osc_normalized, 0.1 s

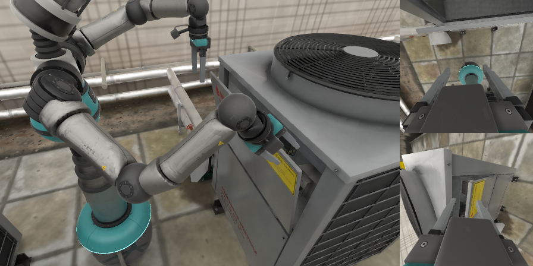R 536 -431 1024, 70 6 -72, -72 0 -70, 50. L 462 27 1043, 0 0 -100, 0 -100 0, 80. Camera 198 -753 1422, 26 73 -63, 95 -32 1

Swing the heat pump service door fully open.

[0.020, -0.001, -0.034, 0.000, 0.000, 0.000, -0.24, 0.000, 0.000, 0.000, 0.000, 0.000, 0.000, -1.00]
